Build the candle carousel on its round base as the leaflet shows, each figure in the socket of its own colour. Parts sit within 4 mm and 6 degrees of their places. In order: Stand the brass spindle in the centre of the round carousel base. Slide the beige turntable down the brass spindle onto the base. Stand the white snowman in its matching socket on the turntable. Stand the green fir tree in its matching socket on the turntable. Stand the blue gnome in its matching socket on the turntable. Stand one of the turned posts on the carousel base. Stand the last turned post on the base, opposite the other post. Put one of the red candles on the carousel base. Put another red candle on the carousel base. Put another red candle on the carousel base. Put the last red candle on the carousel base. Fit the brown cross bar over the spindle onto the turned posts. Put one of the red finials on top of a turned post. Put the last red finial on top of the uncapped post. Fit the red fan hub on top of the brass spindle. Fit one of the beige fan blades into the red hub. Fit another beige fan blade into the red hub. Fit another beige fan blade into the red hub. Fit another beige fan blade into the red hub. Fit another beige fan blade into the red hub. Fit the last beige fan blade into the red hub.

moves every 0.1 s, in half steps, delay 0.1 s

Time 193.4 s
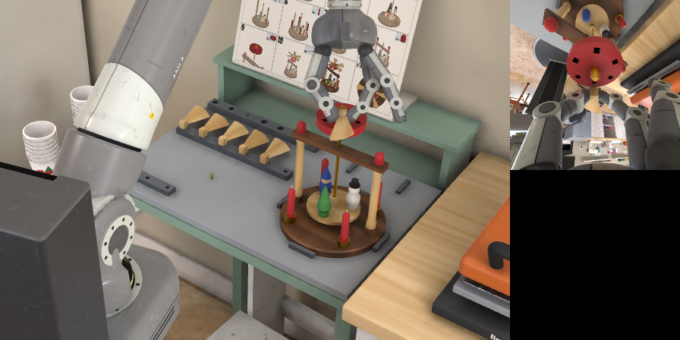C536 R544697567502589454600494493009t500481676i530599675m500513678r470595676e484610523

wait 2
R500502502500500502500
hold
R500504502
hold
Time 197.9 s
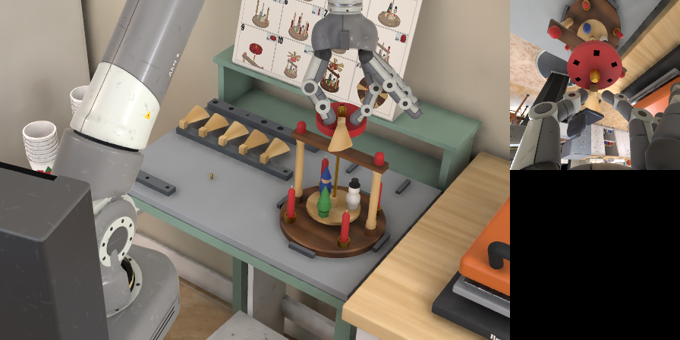C536 R544698567503595468600494492024t500475676i530625657m500522678r470622659e482603514

R498500492536500495500
R498500492534500495500
R498500492529500494500
R499502494525500495500
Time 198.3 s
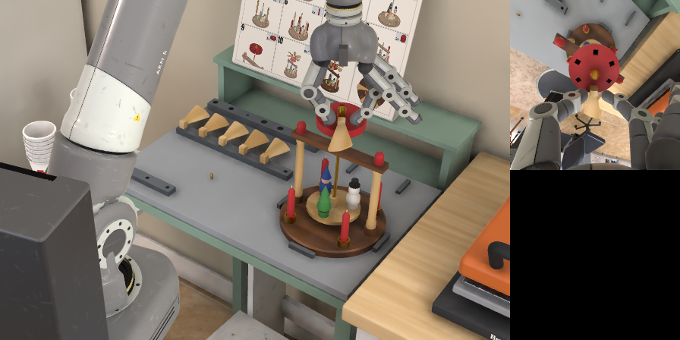C536 R544698566506600496599493491024t500475676i530625657m500522678r470622659e478594501

R497502496520500498500
R500502498512500500500
R500502500506500499500
hold
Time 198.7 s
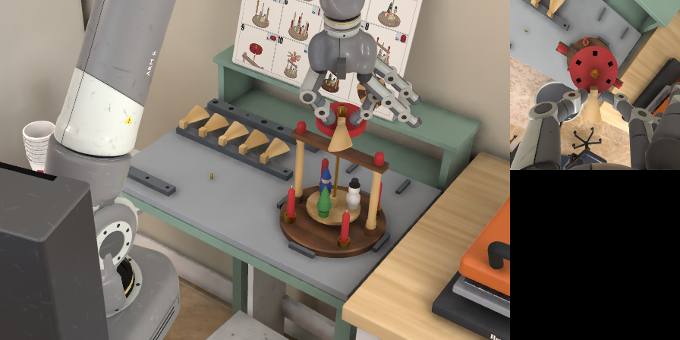C536 R544698565509599510599492490024t500475676i530625657m500522678r470622659e475590493

hold
hold
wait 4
R500492500t500495500m500505500
R500484500
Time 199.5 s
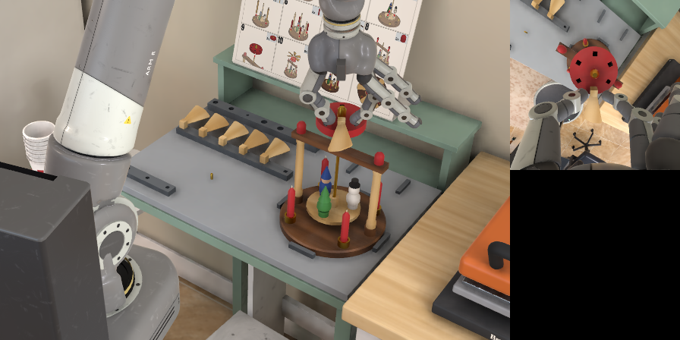C536 R544698565509599511599492489024t500475676i530625657m500522678r470622659e475590493

R499480506
R497482517500502500500m500502500
R495488538496506501500
R494494560494508501500
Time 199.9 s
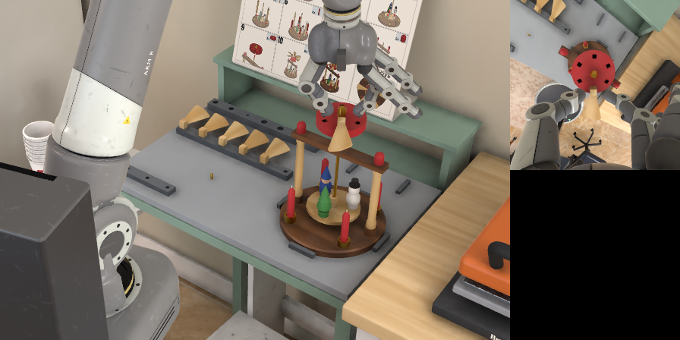C536 R544693567509599511599492489033t500471676i530625657m500527678r470622659e474589493

R488504584492510502500
R482514595490512502500
R477528598488514502500
R472540595490514502500
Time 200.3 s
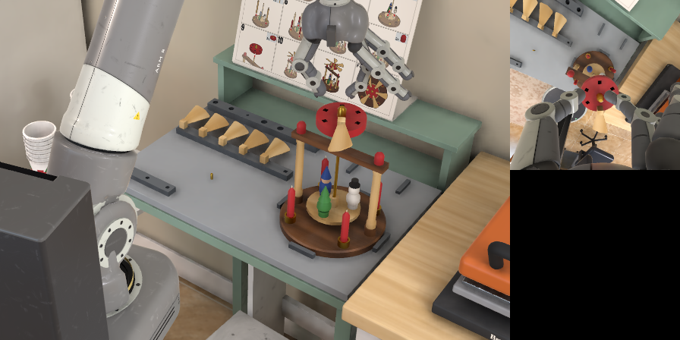C536 R541693583508600504598492481033t500470676i530625657m500527678r470622659e478596506

R470552586490514502500
R467562578490516502500
R463572571493516504500
R460578563493516504500
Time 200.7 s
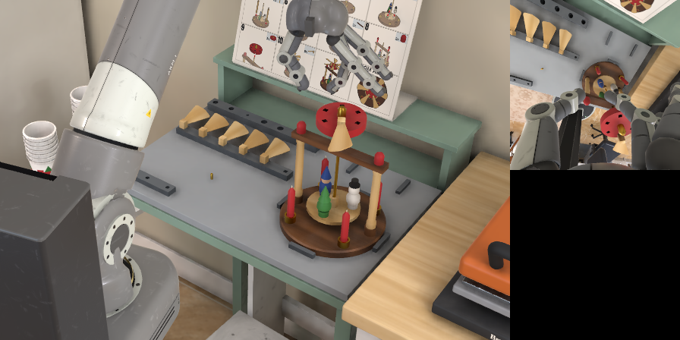C536 R534704603506600494595492470033t500470676i530625657m500527678r470622659e480610525

R458582553493518504500
R456586546493518504500e500564549
R455588538495518503500e500560541
R453590532495518503500e495558538
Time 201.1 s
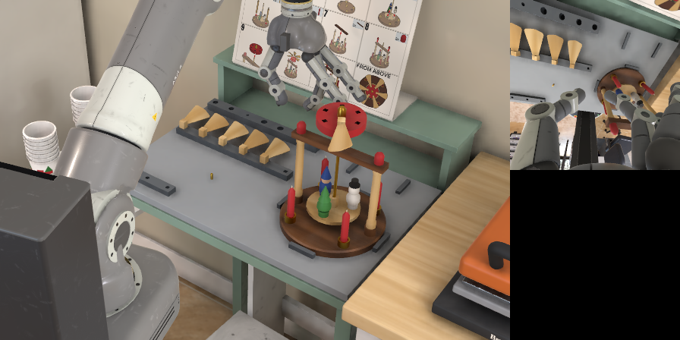C536 R524721615502599487590493458033t500470676i530625657m500527678r470622659e480626539

R456590527495518503500
R462588524496516503500
R471580516498512502500
R481566508500508502500
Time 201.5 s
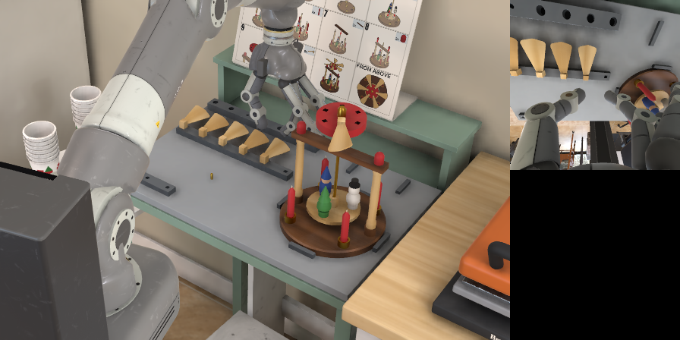C536 R516739620498598482585492448033t500470676i530625657m500527678r470622659e479641548

R491544504
R496528501
R500514500
R500506500500500500500
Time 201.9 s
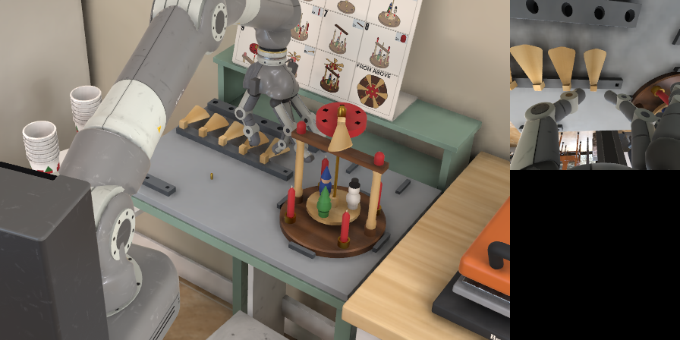C536 R512751622496598482582493443034t500470676i530625657m500527678r470622659e479647550

hold
R500502500
hold
hold
R500516498t500505500m500494500r500503498
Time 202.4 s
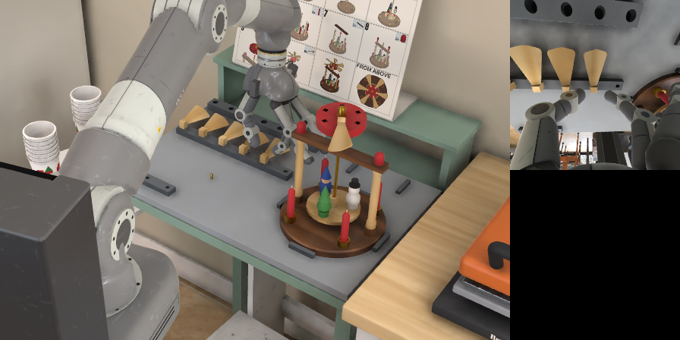C536 R512752622496598482582493443034t500470676i530625657m500527678r470622659e479648550

R500528498
R500532500t500505500
R500524502t500505500m500494500
Rt500505500m500494500
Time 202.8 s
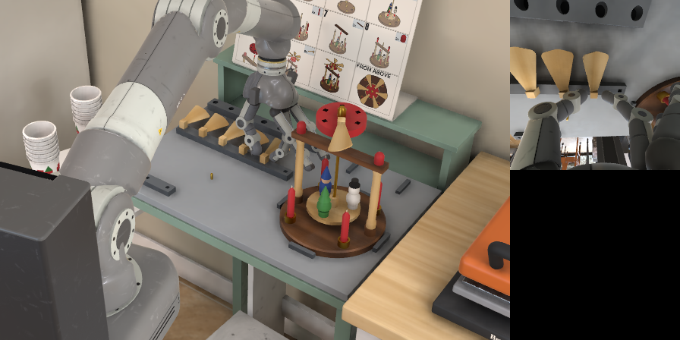C536 R512756622496598482582493443024t500475676i530625657m500522678r470624657e480650551

R500504500t500505500m500494500
Rt500505500m500494500
Rt500505500m500494500
Rt500505500m500498500
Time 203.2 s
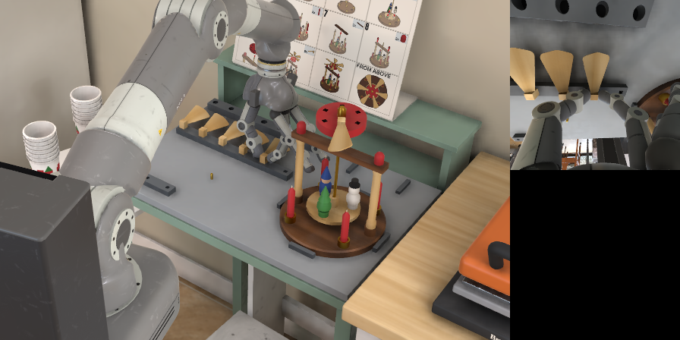C536 R512758622496598482582493443012t500480676i530625657m500515679r470625657e480651551

Rt500502499i500499501m500495498r500499501
Rt500504498i500495505m500491496r500495505
Rt500506497i500493506m500486494r500493506
Rt500507497i500493506m500488495r500493506
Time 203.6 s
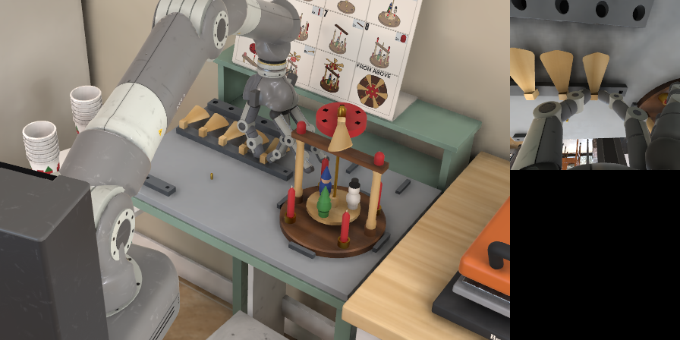C536 R512758622496598482582493443010t500481676i530623659m500514678r470622659e480651551

Rt500508497i500492506m500488495r500492506
Ri500492506r500492506
Ri500492506r500492506
Ri500492505r500492505
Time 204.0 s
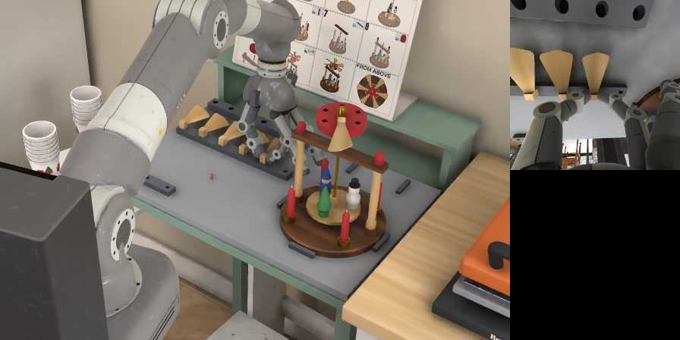C536 R512758622496598482582493443009t500481676i530613666m500514678r470613667e480651551

R500494500i500492505r500492505
R500482500
R500464500t500506498i500493504m500490496r500494503
R504448499500502500500t500504499i500495502m500493498
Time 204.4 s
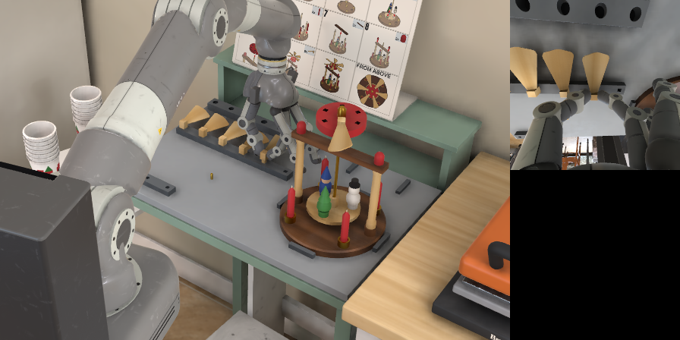C536 R512755622496598482582493443009t500481676i530604672m500514678r470604672e480650551

R512428500500504500500t500503499i500499500m500494498r500499500
R522414500500506500500i500502498r500502499
R531408500500508498500t500504499i500504498r500504498
R537408501500508498500t500505498i500502499m500492497r500502499
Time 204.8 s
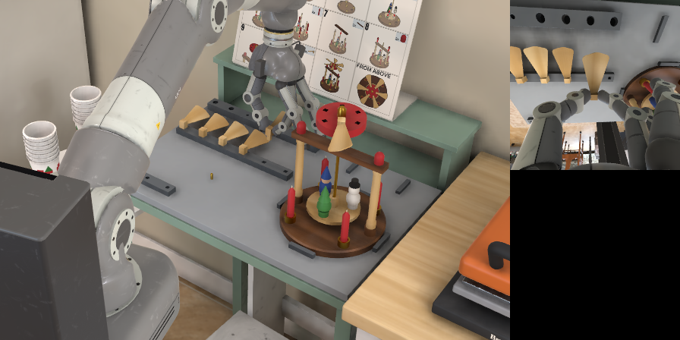C536 R515740622496598483580493441010t500481676i530602673m500514678r470602673e479643548

R540410498500510500500t500506498i500499501m500491496r500498501
R543412491500512500500i500495503m500490496r500496502
R544414485500514500500t500507497i500494503m500489495r500495502
R546418476500514500500t500508497m500488495r500495502
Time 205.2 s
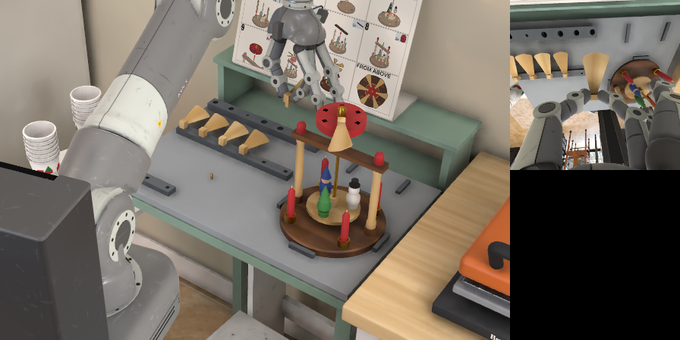C536 R524717621495599484575493434009t500481676i530601674m500514678r470601673e482639546

R550424463502516500500i500496502r500495502
R549430451502518500500i500497501
R548442435502520500500t500505498m500492497
R548454425502520500500i500501499m500493498r500501500
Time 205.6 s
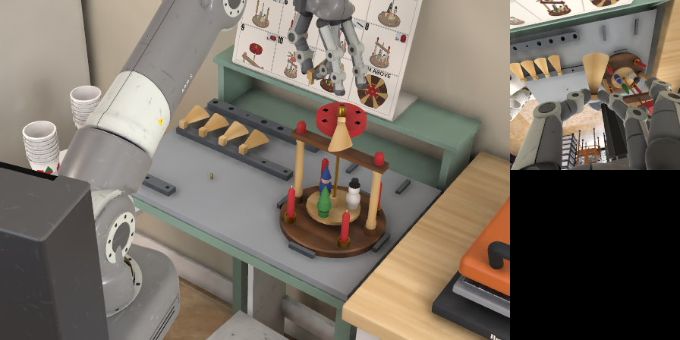C536 R535700613494599486565494424009t500481675i530596676m500514678r470596675e486632540

R547464417502520500500t500503499i500506497m500495498r500505498e509432441
R544472414504520499500t500504499i500507497m500493498r500506497e506434438
R541482412504520499500t500503499i500507497m500494498r500507497
R538490415504518499500t500504499m500493497
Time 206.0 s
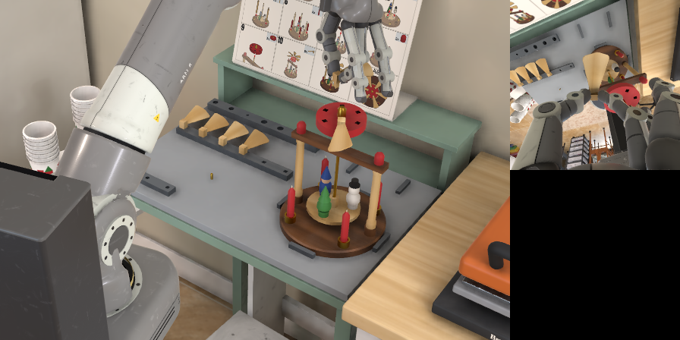C536 R546692595492599491553496415010t500481676i530601673m500514678r470601673e488617527

R532498426502516500500i500503498m500494498r500503498
R525506442502512500500r500501499
R515510464500508498500i500502499r500502498
R508510480i500502499
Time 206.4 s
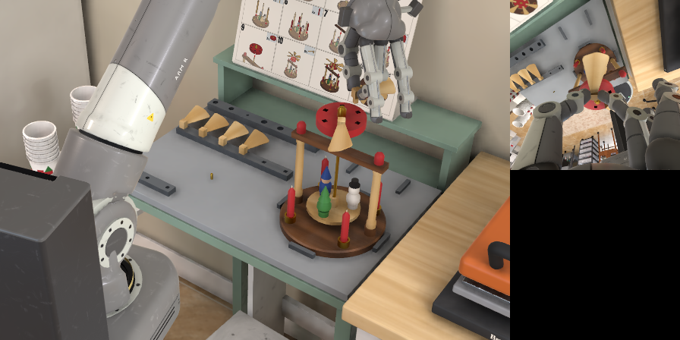C536 R553692580492599494543498410010t500481676i530605671m500514679r470605671e488608517

R503508493500502500500r500502499
hold
hold
hold
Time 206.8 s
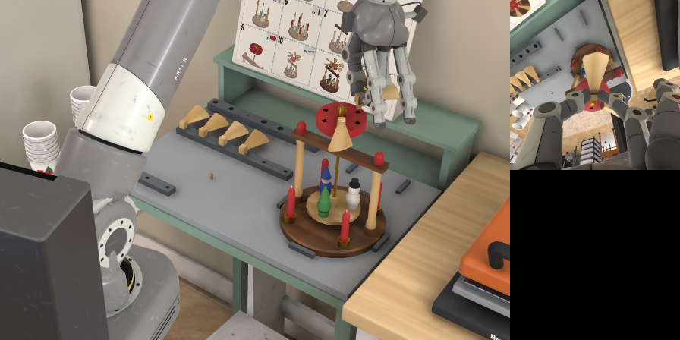C536 R554693578492600494541498409010t500481676i530607670m500514679r470607670e488607516

hold
R500502498
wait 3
R498506500498500498500
R498512500497498496500
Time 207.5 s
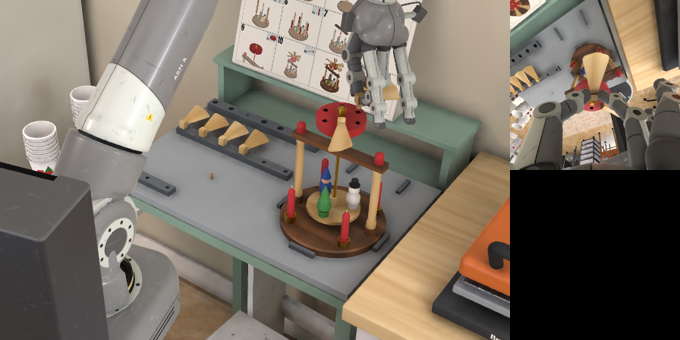C536 R554693578492599494541498409010t500481676i530607670m500514679r470607670e488607516

R498514502497498496500
R500512500
R500514500
R500514500
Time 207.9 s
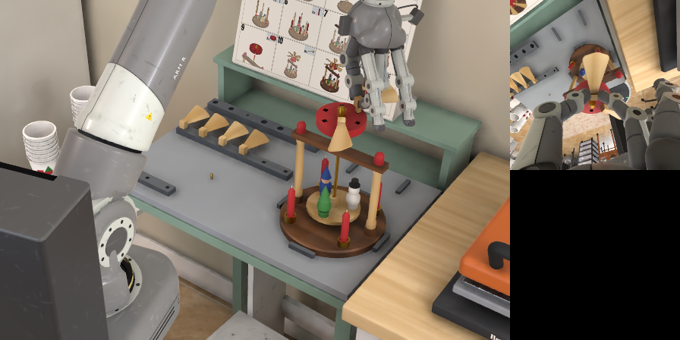C536 R553695578494600492542495409010t500481676i530607670m500514679r470607670e487607517

R498514502
R498514502
R500510500
hold
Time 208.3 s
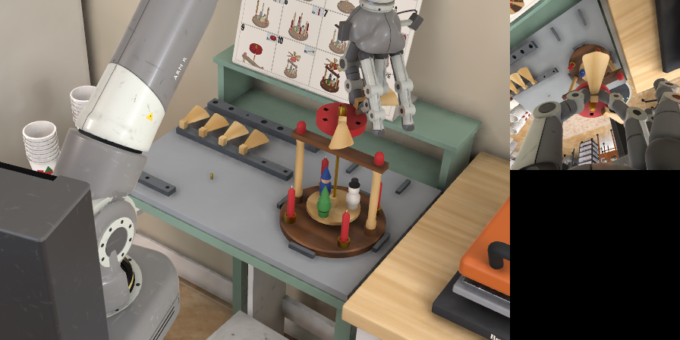C536 R553698578494600492542495409010t500481676i530607670m500514679r470607670e487608518

hold
hold
R498498500t500505498i500499500m500492496r500498501
R498494500i500496502m500491496r500496502
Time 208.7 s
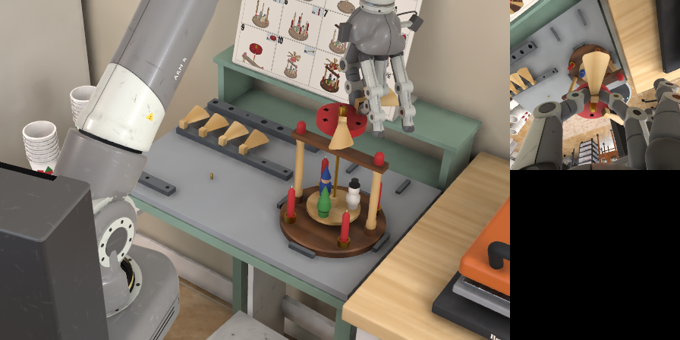C536 R553698578494600492542495409010t500481676i530607670m500514679r470607670e487608518

R498494500i500495503r500494503
R500496500i500495503r500494503
R500498500
R500498500i500496502r500497502
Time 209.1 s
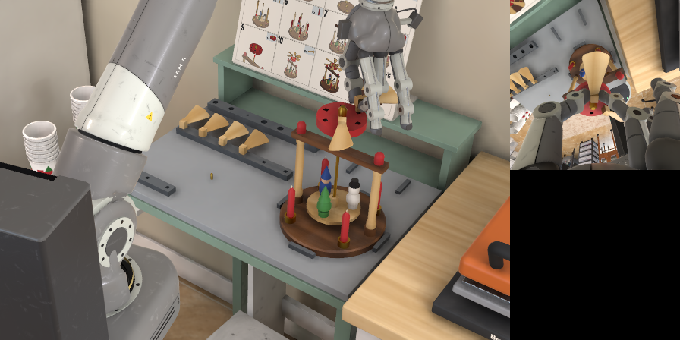C536 R553697578494600492542495409009t500481676i530602673m500514678r470602673e487608518

R500500500
R500504500
hold
R500506500
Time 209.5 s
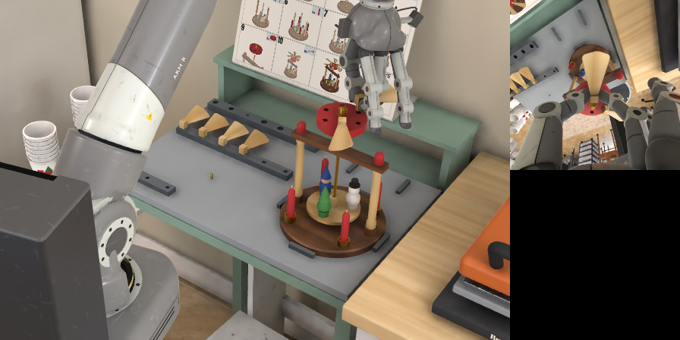C536 R553696578494600492542495409009t500481676i530599675m500514678r470599674e487608518

hold
R500504500
R500504500
hold
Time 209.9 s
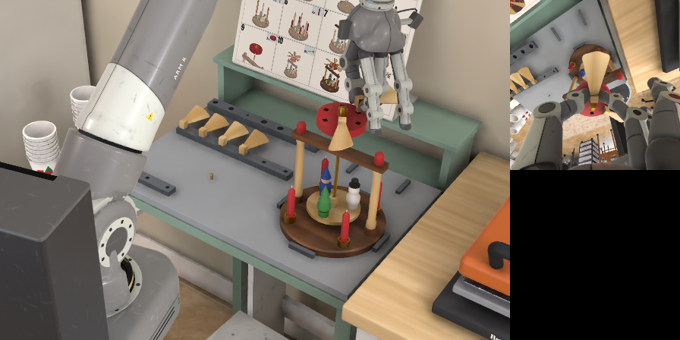C536 R553697578494600492542495409009t500481676i530598675m500514678r470599675e487608518

hold
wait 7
R500504500
hold
R500504500
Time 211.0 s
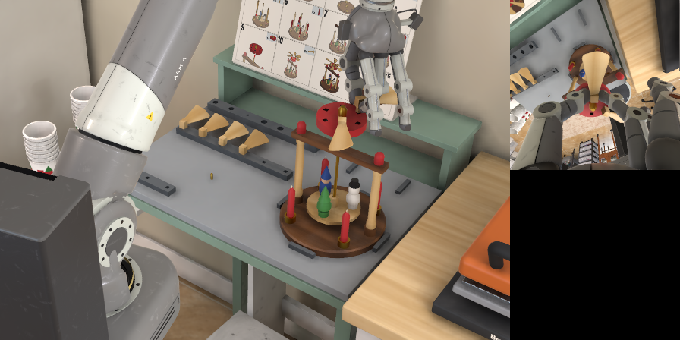C536 R553697579494600492542495409009t500481676i530598675m500514678r470599675e487608518

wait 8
R500504500
hold
hold
R498504500
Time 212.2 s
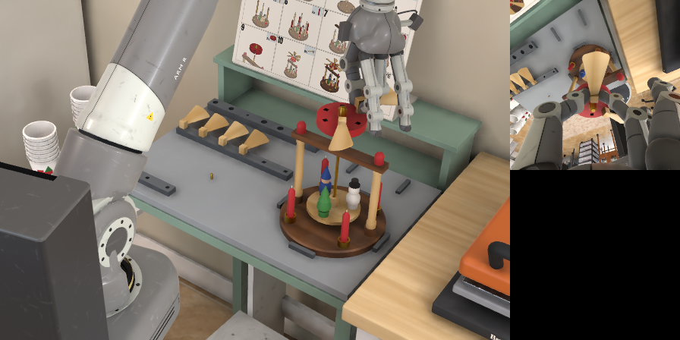C536 R553698579494600492542495409009t500481676i530598675m500514678r470599675e487608518

hold
R500504500
R500504500
R500504500
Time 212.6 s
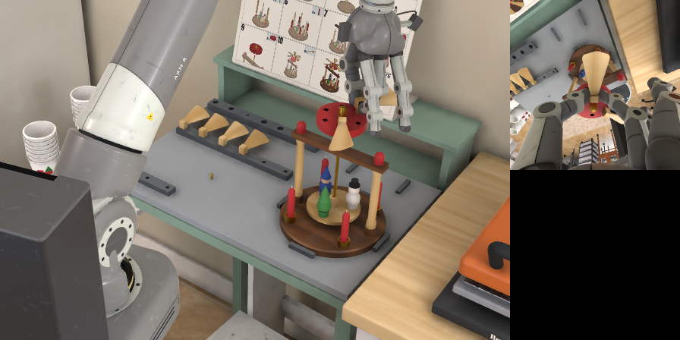C536 R553698579494600492542495409009t500481676i530598675m500514678r470599675e487608518

R500504500
R500506500
hold
hold
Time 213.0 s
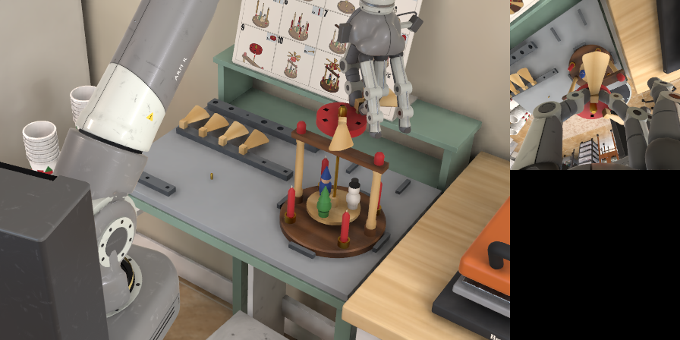C536 R553699579494600492542495409009t500481676i530598675m500514678r470599675e488608518

R498504500
hold
hold
hold
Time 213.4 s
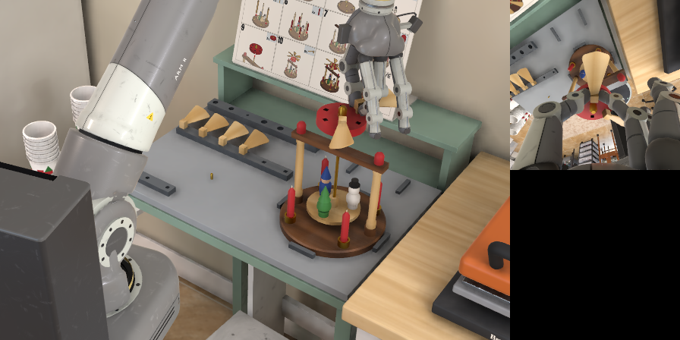C536 R553699579494600492542495409009t500481676i530598675m500514678r470599675e488608518

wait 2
R500504498
hold
R500504500
R500506500
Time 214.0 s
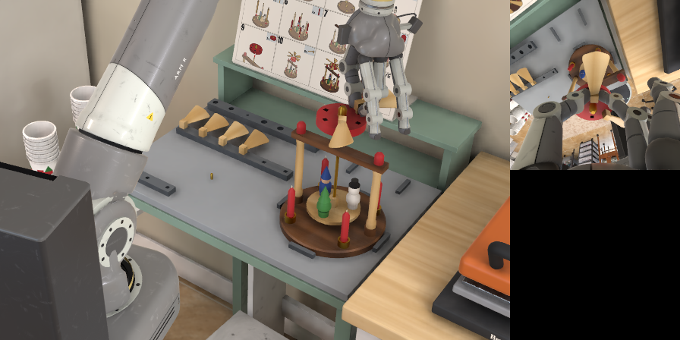C536 R553699579494600492542495409009t500481676i530598675m500514678r470599675e487608518

hold
Rt500506498i500499500m500491497r500498500
Rt500507497i500498501m500489496r500497501
Rt500508497i500498501m500487495
Rt500509496i500498501m500486494r500498501
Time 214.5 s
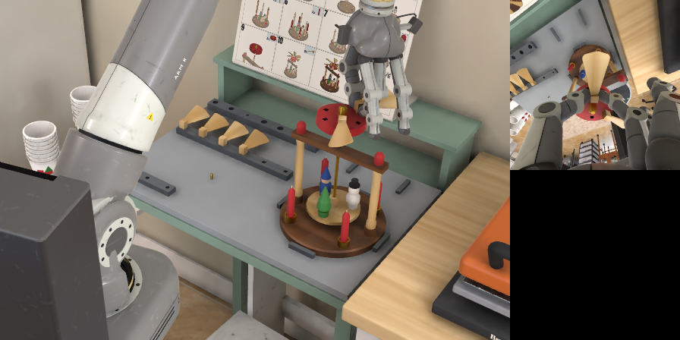C536 R553700579494600492542496409009t500481675i530597675m500514678r470597675e488608518

Rt500510496m500484493
Rt500511496m500482492
Rt500507498i500498501m500487495r500499501
Rt500506498i500499500m500490496
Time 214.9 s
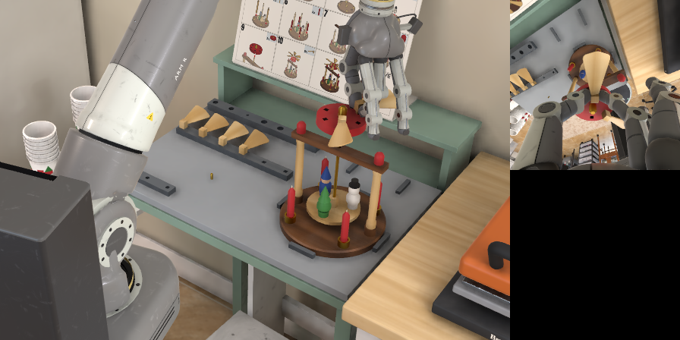C536 R553700579494600492542495409008t500482675i530595676m500514678r470595676e488608518

Rt500502499m500496499r500500499
Rt500499500i500501500m500501500r500500499
Rt500498500m500502500
Rt500497500i500501500m500503500r500501500
Rt500495500m500504499
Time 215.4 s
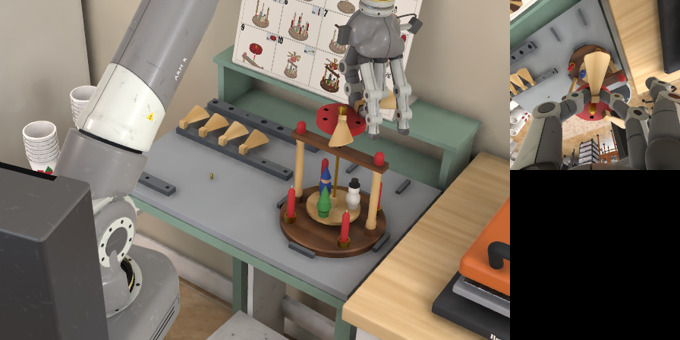C536 R553700579494600492542495409012t500481675i530596676m500516679r470595676e488608518

Rt500493501i500514492m500506500r500515493
Rt500492501i500517490m500505500r500520489
Rt500492501i500519488r500519488
Rt500493501i500515489r500514490
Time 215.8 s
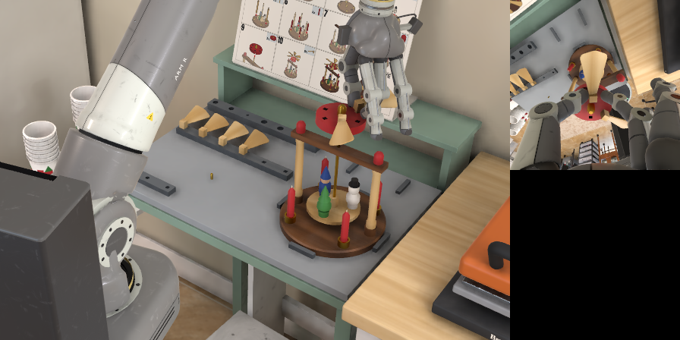C536 R553700579494600492542495409022t500476675i530606670m500521678r470607670e488608518

Ri500512491r500510492
Rt500498500i500509493m500498499r500508493
R500502500t500504499i500503498m500494498r500502498
Rt500508498i500493506m500489496r500494505
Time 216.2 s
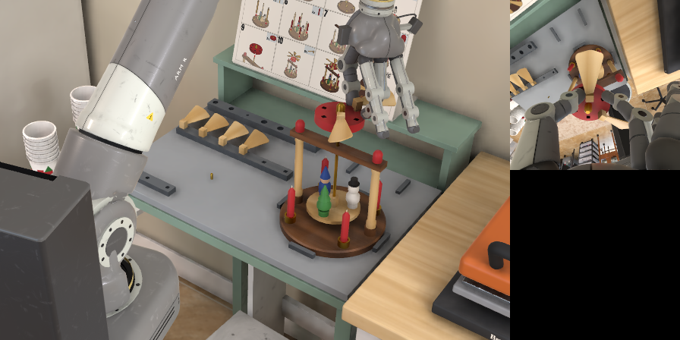C536 R553700579494600492542495409028t500471676i530623658m500522678r470622659e488608518

Rt500509498i500493506m500490496
R500500500i500492506m500494498r500492506
R500496500t500499501i500506495m500509503r500506495
R500494500t500497502m500512504
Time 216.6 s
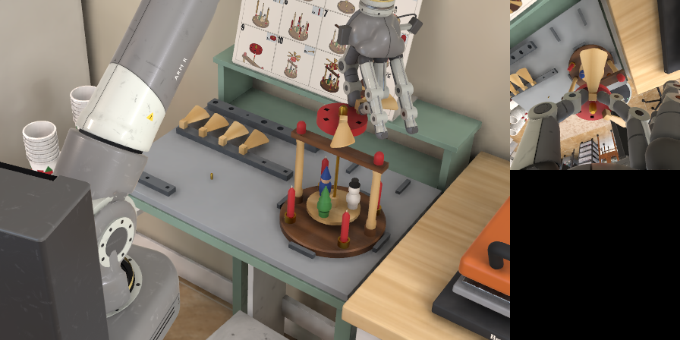C536 R553700579494600492542495409012t500478674i530617664m500513675r470616664e488608518

R498494500m500512503
R498496500m500504501r500503497
R500498500i500501499
Rm500498500
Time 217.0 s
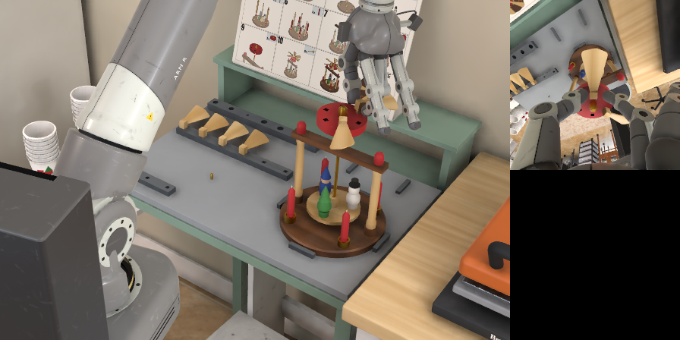C536 R553698579494600492542495409025t500475676i530624658m500524678r470624658e487608518

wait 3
Ri500502498
hold
hold
R500500502t500505500i500502498m500495500
R503500504
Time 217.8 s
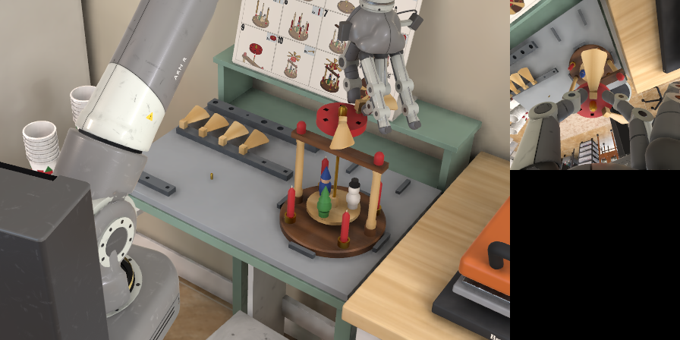C536 R553698579494600492542495409024t500475676i530623659m500522678r470625657e487608518

R503502504t500505500m500495500
Rt500505500m500495500
Rt500505500m500495500
R500502500t500505500m500494500
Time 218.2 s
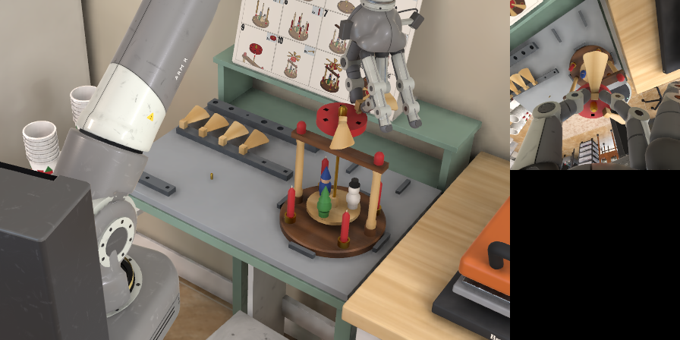C536 R554698579494600492542495409013t500480676i530622659m500517678r470625657e488609519

Rt500502499i500502498m500497498
Rt500504498i500500499m500492496r500496503
Rt500507497i500496503m500488495r500493506
Rt500507497i500493506m500488495r500492506
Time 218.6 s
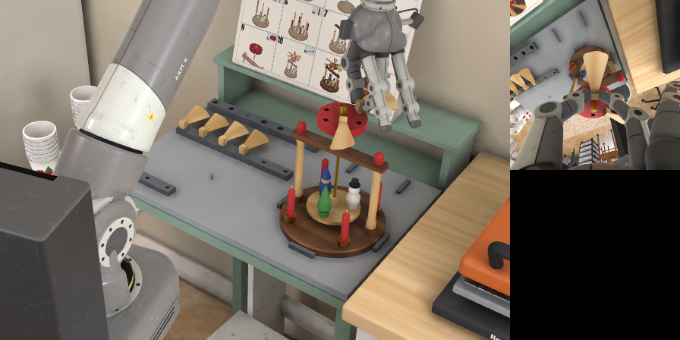C536 R554698579494600492542495409010t500482676i530620661m500515678r470622658e488609519

Rt500508497i500494505m500488495r500492506
Ri500495503r500492506
Ri500495503r500492505
Ri500497502r500492505
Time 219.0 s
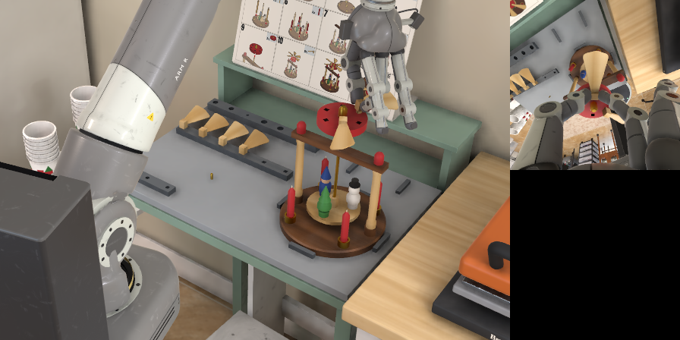C536 R554698579494600492542495409009t500482676i530609669m500515678r470613666e488609519

R500502500502500500500r500492505
R498502498505500497500r500493504
R497502496507500495500i500503498r500493504
R495500497507500493500r500493504
